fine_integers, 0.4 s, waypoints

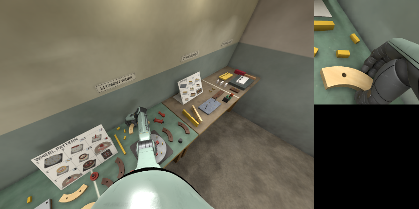R 723 143 25, 0 0 -100, 49 87 0, 42, tips 20 25 149, 31 86 150, 8 87 150, -14 49 80. Base. Head -9 45. Camera 111 -12 896, 70 -11 -71, -15 -99 0
72303,14346,2504,-7986,-30356,60,4231,1992,2492,14879,3060,8605,14981,836,8661,14951,-1367,4876,7981,0,0,0,-1496,7867

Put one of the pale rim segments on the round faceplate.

72303,14346,1904,-8023,-30388,77,2938,1901,3248,14882,3059,7830,14982,834,7965,14951,-1371,4895,7958,17,0,3,-1496,7870
